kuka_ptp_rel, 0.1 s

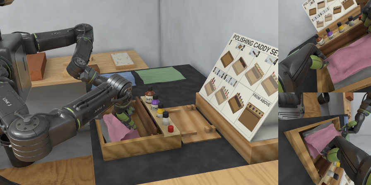R joints 63 62 -61 106 99 -67 -86, 473 -229 80, 49 1 -87, -36 92 -18, 0, tips 10 41 124, 20 46 124, 6 45 63, -10 43 56, -22 42 51. L joints 94 17 -106 121 -144 86 -64, 448 -21 85, 22 -12 -97, -97 -3 -22, 0, tips 15 -37 126, 16 -52 126, 6 -45 63, -10 -43 56, -22 -42 51. Torso joints 372. Base. Camera 332 -1124 591, 18 91 -39, 98 -21 -5

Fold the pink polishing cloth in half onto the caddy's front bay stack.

R: PTP_REL {A1 -0.13, A2 -0.25, A3 -0.07, A4 -0.44, A5 -0.10, A6 0.09, A7 -0.29}
R: GRIP(0.6)
L: PTP_REL {A1 -0.19, A2 0.14, A3 -0.22, A4 -0.29, A5 -0.32, A6 -0.38, A7 -0.10}
